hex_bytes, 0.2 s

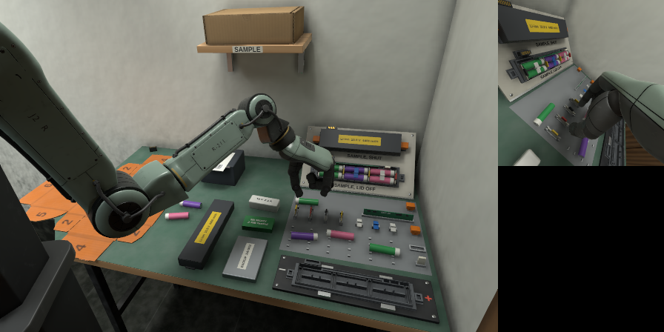R 135 487 673, 4 100 -1, 99 -4 -10, 28, tips 19 21 149, 20 83 150, 8 53 89, -13 48 80. Base. Camera 578, -3 51 86, 100 6 0

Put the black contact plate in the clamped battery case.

7D293F9327DD7E6AF9DEC7F98518017F87E9801800800800800800800800800800
